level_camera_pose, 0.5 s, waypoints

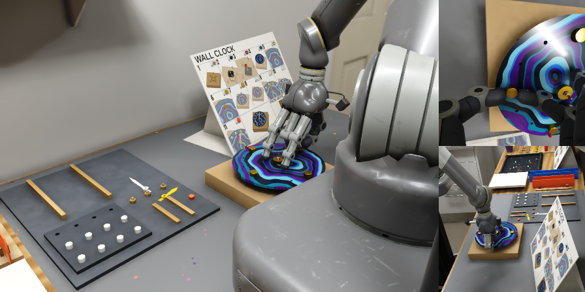R 199 455 904, -7 100 -6, -73 -10 -67, 15, tips 0 -21 158, 30 97 176, 0 18 160, -30 96 176. Base. Camera 529, 0 44 90, 100 1 0
R550614476493600494427490433015t500500500i500500500m500500500r500500500 B500500500

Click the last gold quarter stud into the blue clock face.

R549610475493600494426491433018t500498500i500501499m500502500r500502499
